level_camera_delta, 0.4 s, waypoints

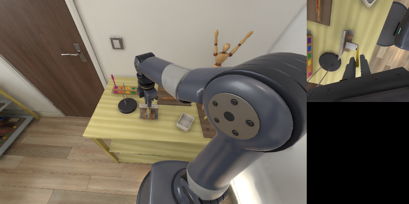R -26 451 370, 0 100 0, 48 0 -88, 14. Base. Head 4 50. Camera 662, 0 76 64, 100 0 0

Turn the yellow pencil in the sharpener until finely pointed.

R500500501500388500500 B500500500 E500499
